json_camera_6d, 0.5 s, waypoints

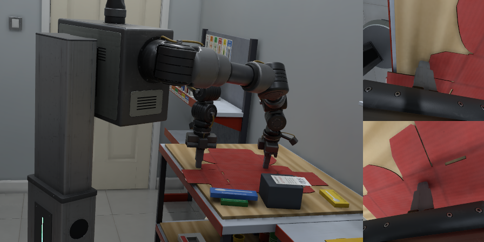R 332 173 1856, -8 87 48, -5 48 -88, 0. L 65 166 1805, -9 97 23, 98 5 18, 0. Base. Camera 599, 8 -97 -23
{"right": {"position": [0.332, 0.173, 1.856], "rotation": [0.995, 0.100, -0.008, -0.055, 0.479, -0.876], "gripper": 0.000}, "left": {"position": [0.065, 0.166, 1.805], "rotation": [-0.164, -0.243, 0.956, 0.982, 0.051, 0.182], "gripper": 0.000}, "base": [0.000, 0.000, 0.000]}

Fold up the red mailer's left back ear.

{"right": {"position": [0.330, 0.179, 1.856], "rotation": [0.994, 0.109, -0.004, -0.055, 0.472, -0.880], "gripper": 0.000}, "left": {"position": [0.083, 0.135, 1.800], "rotation": [-0.157, -0.249, 0.956, 0.984, 0.045, 0.174], "gripper": 0.000}, "base": [0.000, 0.000, 0.000]}
